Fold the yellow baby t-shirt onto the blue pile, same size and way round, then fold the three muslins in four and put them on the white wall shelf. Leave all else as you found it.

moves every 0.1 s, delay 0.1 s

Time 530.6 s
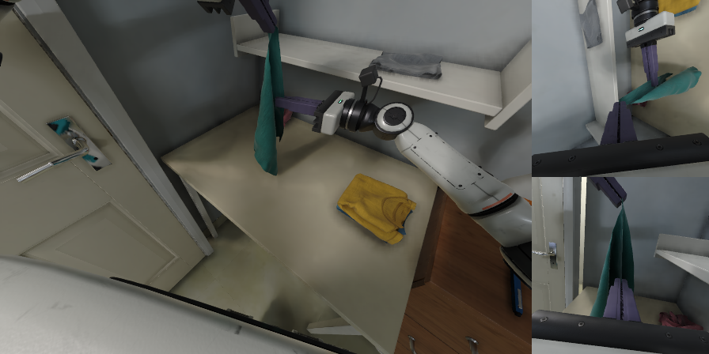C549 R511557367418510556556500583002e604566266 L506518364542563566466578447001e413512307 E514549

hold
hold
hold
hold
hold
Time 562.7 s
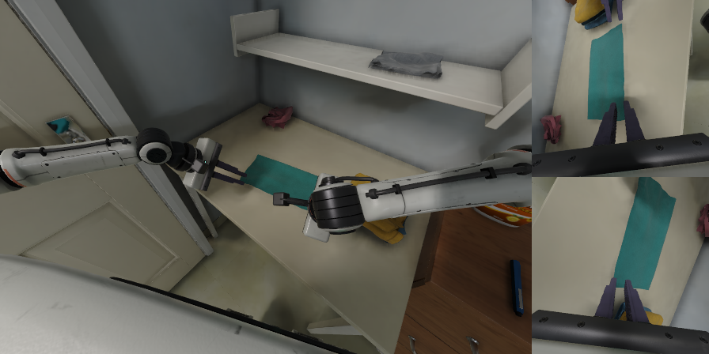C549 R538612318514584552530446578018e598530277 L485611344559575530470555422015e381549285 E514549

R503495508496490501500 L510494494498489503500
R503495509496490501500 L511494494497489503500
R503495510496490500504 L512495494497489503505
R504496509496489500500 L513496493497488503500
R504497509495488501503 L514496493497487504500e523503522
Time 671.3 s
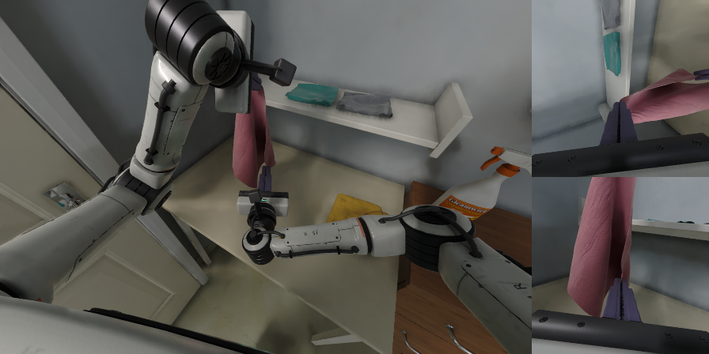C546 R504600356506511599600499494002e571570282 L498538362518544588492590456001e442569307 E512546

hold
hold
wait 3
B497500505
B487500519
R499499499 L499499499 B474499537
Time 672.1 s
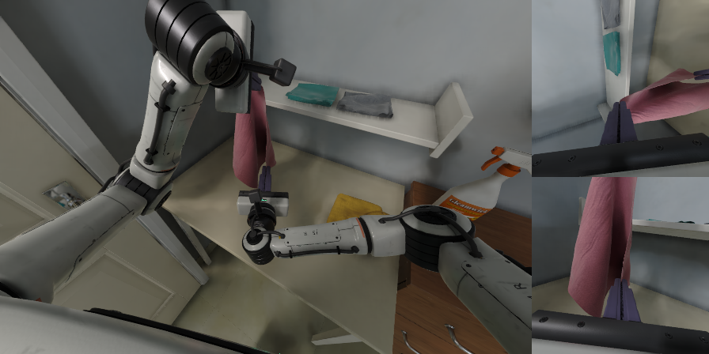C546 R503601356506511599600499494002e570570282 L498538362518545588492590456001e441569307 E512546

R497498497 L497498497 B465498548
B465499548
B473499538
B486500520
L502501502
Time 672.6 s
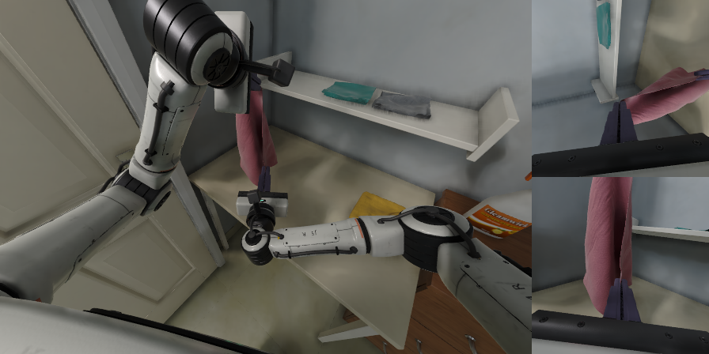C546 R503600356506510599600499494002e569570282 L497538362518544588492590457001e440569306 E512546

R502501502 L503501502
hold
hold
hold
hold
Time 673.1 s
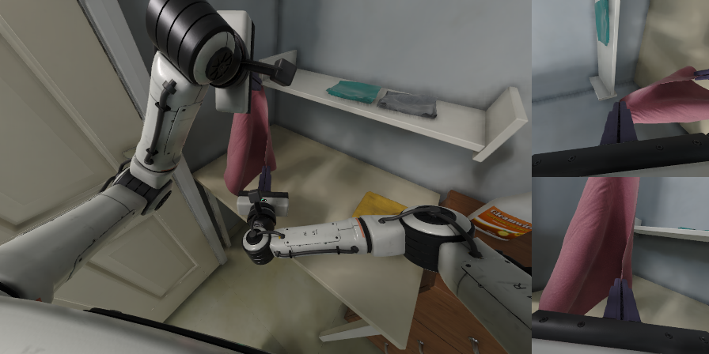C546 R503600356506511599600499494002e570570282 L498538362518544588491590456001e442569307 E512546

hold
hold
hold
hold
hold
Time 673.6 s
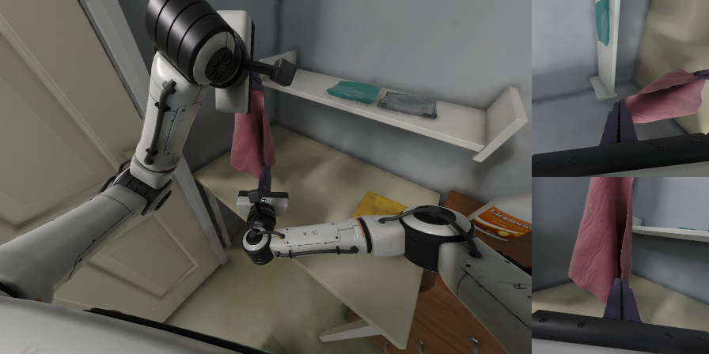C546 R503600356506511599600499494002e571570282 L498538362518544588492590456001e442569307 E512546

hold
Le487489504
Le473477507
L500500500e469470507
Le469469505
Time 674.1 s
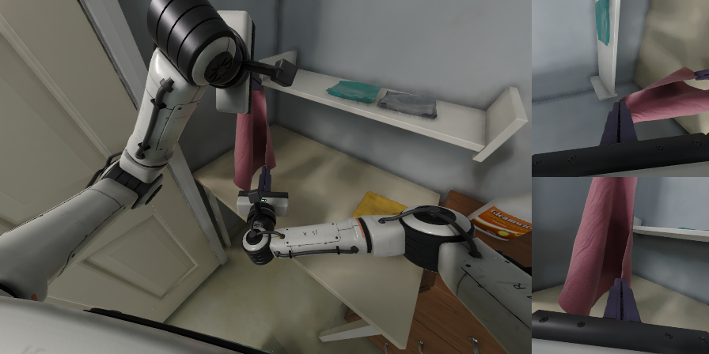C546 R503600356506511599600499494002e570570282 L498538362517544588492590457001e436564309 E512546

Le471467503
Le473465501
Le475463499
Le479462497
Le481464495
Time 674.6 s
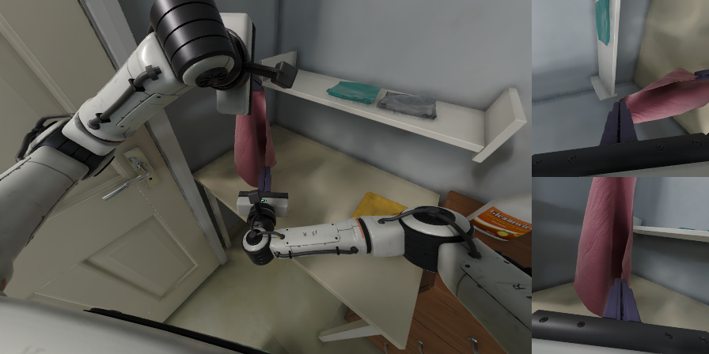C546 R503601356506511599600499494002e570570282 L498539362517544588492590457001e421545310 E512546

Le485465494
Le487464492
Le491476494
hold
hold
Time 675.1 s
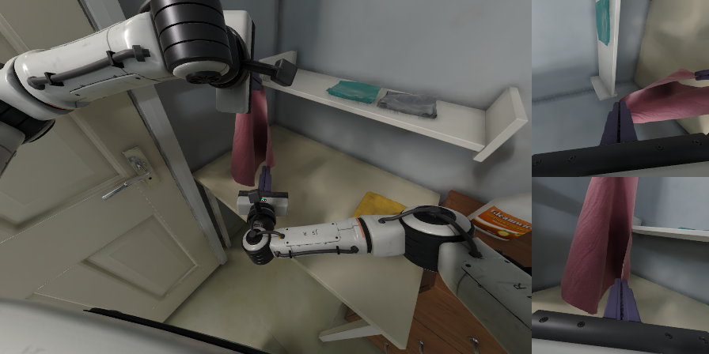C546 R503600356506511599600499494002e570570282 L498538362518544588492590457001e413527307 E512546

hold
hold
hold
L500500500
hold
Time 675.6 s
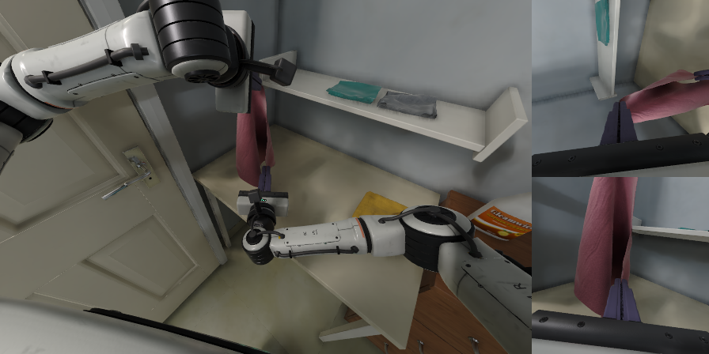C546 R503600356506511599600499494002e571570282 L498538362518544588492590456001e413527307 E512546

hold
hold
hold
hold
hold
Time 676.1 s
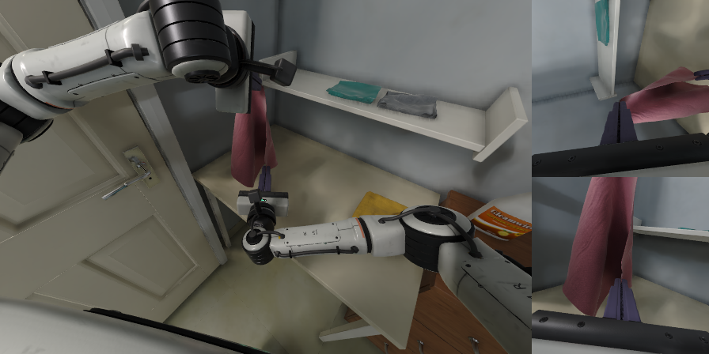C546 R503600356506511599600499494002e571570282 L498538362518544588492590456001e413527307 E512546

hold
hold
hold
hold
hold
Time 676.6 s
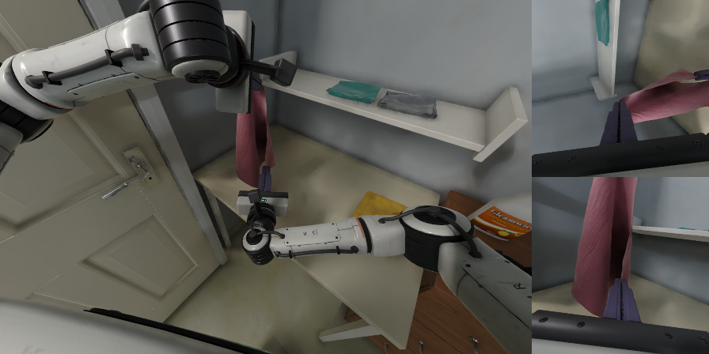C546 R503600356506511599600499494002e570570282 L498538362518544588492590456001e413527307 E512546

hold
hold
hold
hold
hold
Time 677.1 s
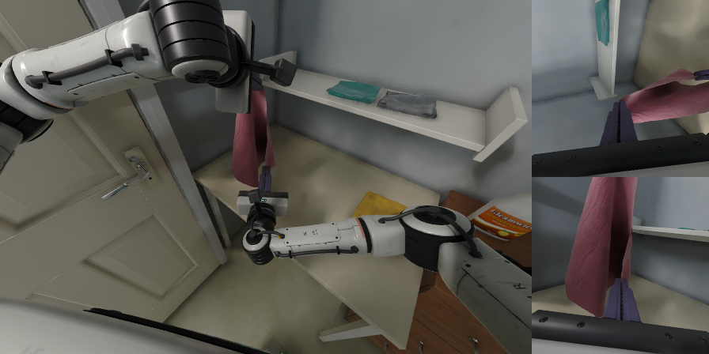C546 R503600356506511599600499494002e570570282 L498538362518544588492590456001e413527307 E512546

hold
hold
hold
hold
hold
